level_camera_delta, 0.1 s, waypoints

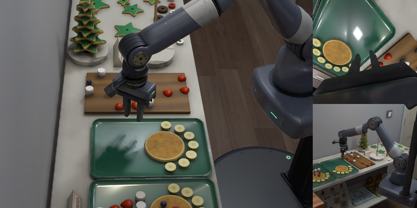R -10 1011 1057, 1 100 0, -88 1 47, 29. Base. Camera 1081, 4 68 74, 100 -5 0

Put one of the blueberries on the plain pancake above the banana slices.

R473499542500504500500 B500500500
